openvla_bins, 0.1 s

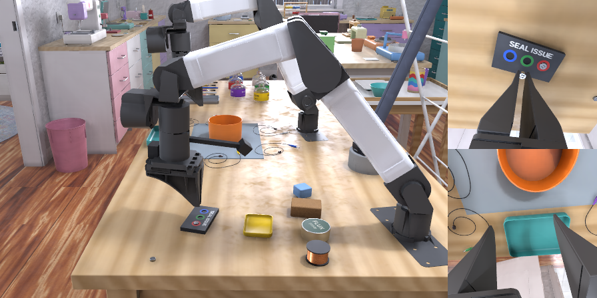R -70 -148 1271, 5 93 36, 10 35 -93, 75. L -53 101 847, -3 92 38, -17 37 -91, 9. Camera 449, -1 -93 -37

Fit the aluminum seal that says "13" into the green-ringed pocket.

128 128 128 128 128 128 255 130 131 128 128 129 126 12
